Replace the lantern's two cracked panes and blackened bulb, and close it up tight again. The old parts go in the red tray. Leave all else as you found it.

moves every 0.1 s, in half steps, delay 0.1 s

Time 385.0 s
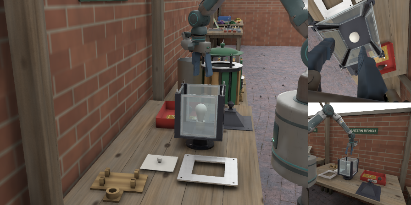C517 R548585637500600500435500576064e603464578

R500478401500470500500
R499510385499460499500
R501538378499452499500
R502554381500448500500
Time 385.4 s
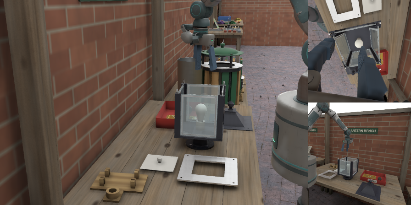C517 R548582618500600500419500559064e605458567

R504568387500440500500
R506574392500434500500
R507582400500428500500
R508590407498424501500
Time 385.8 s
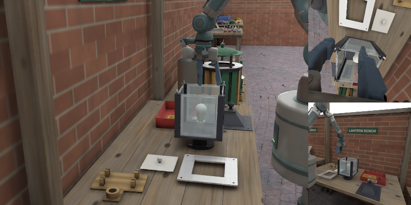C517 R549596596500600501402500519064e599459562

R511598416498416500500
R515604426500410500500
R518610440500404500500
R522616454500400500500
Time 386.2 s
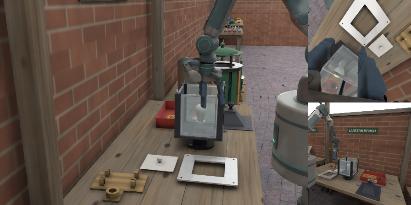C517 R551617579500600501408500460064e585468562

R523620474500396500500
R524622489500396500500
R521614503500412500500
R518604510500436500500
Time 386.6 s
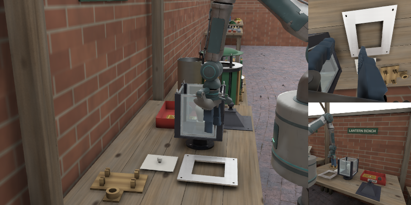C517 R555642575500600500457500410064e569486569

R512578508501464502500
R506552505501484502500
R502522501
hold
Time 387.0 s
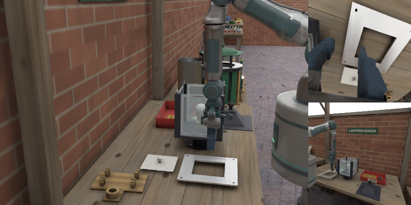C517 R557657576500600500480500402064e563498574

hold
hold
hold
hold
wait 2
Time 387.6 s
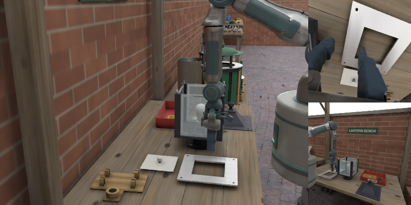C517 R557657576500600500479500402064e563498574

R500498500
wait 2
R502498500
hold
E500498
E500481
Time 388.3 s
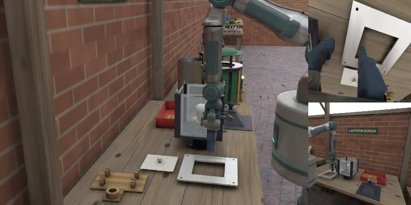C517 R557657577500600500479500402064e563498575

E500452
E500420
E500400
E500400
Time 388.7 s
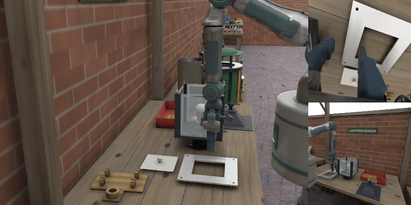C517 R557657577500600500479500402064e563498575

E500423
hold
hold
hold
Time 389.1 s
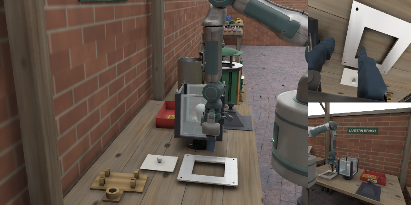C517 R557657577500600500479500402064e563498574

hold
hold
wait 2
R502514500
R502532498
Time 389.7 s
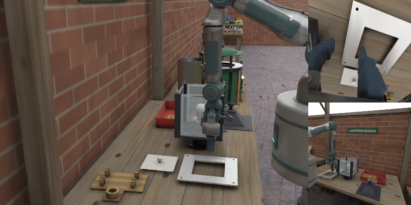C517 R557658577500600500479500402064e563498575

R502552498
R500558498
R502556498
R502544498
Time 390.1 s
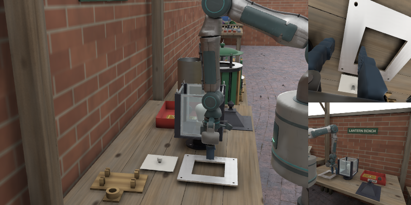C517 R557669577500600500479500402064e558510577

R502530502
R502520508
hold
hold
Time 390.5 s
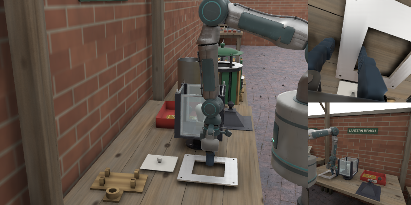C517 R557674577500600500479500402064e557515579

R502498500
R502498500500498500493
hold
R502498500500500500500
hold
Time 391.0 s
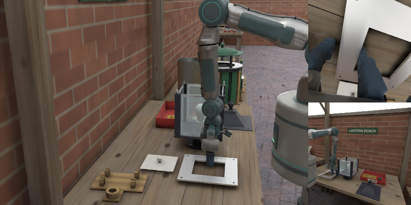C517 R557674577500600500480500402057e557515579

hold
R502498500500500500477
hold
hold
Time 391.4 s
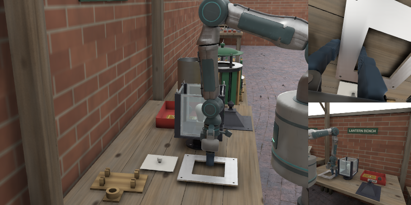C517 R557674578500600500479500402050e557515579

hold
hold
hold
hold
hold
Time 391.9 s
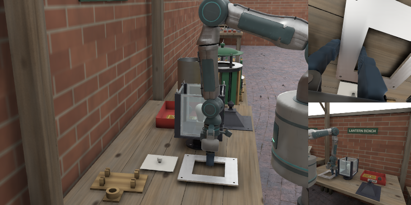C517 R557674578500600500479500402049e557515579

R502482498
R500462498
R495436497
R491412496
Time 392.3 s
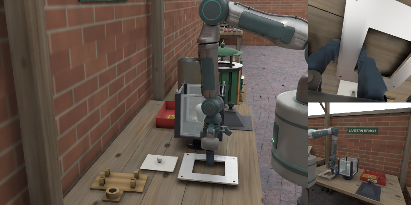C517 R557670577500600500480500402049e559509577

R483392496
R472380494
R464374493
R458374493
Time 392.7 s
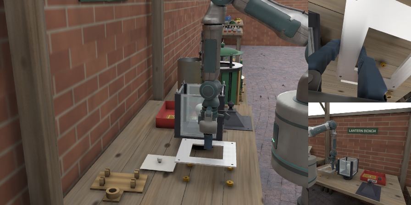C517 R552649577500600500480500402049e568488569

R452376496
R451378498
R449378503
R449378509
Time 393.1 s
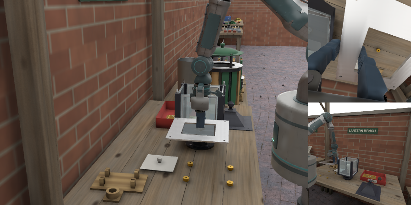C517 R543625576501600501480501402049e580471561

R450378517
R452380525
R457382538
R462386551
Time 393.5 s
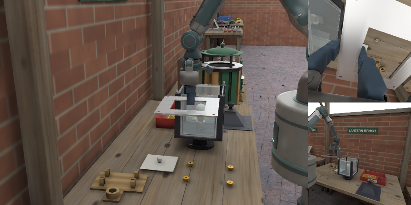C517 R533601580501600501480501402049e590463557

R474394569
R487406584
R505424601
R521444610
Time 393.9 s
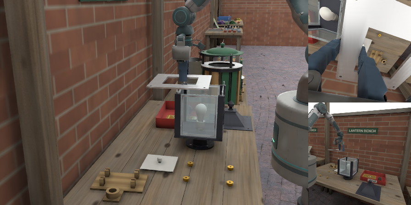C517 R528583592501600500480500402049e595460559

R539466616
R549482616
R559496614
R564504609500502500500
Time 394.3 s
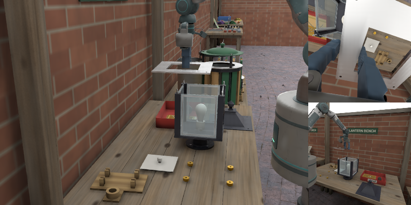C517 R535576619500600500480500402049e600462570

R571516604
R572524599
R571532589
R561536575
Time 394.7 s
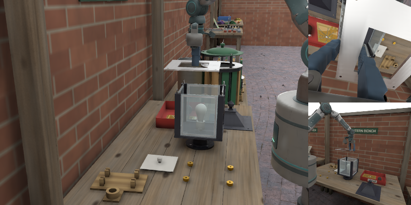C517 R549580640500600500479500402049e603466581

R543536546
R525532521
R509518504
R503504497
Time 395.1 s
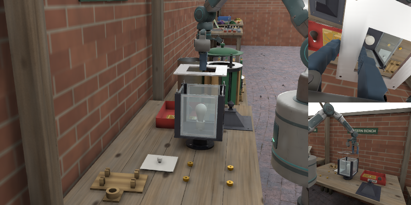C517 R556588650500600500479500402049e604469587

hold
hold
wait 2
R501494496496500501500
R501502496
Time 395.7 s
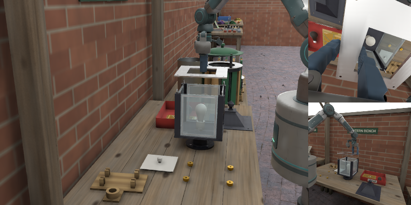C517 R556588650500600500479501402049e604469587

R502516498
R502536498498502502500
R501550496
R501550496498502500500
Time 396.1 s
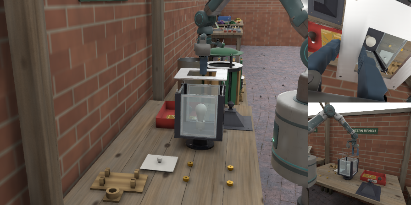C517 R556594650500600500478500402049e602472590

R501538496
R501520496
hold
hold
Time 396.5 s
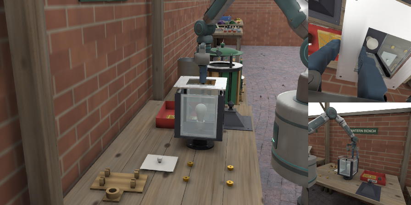C517 R556602650500600500478500403049e600475592

hold
R501494498
hold
R501498498
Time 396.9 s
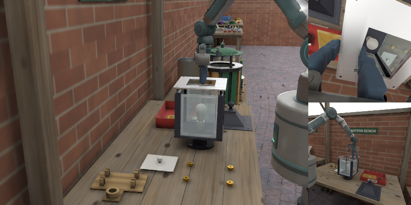C517 R556602650500600500478500403049e600475592

R501502496
R501506496
R501506496
R501506498
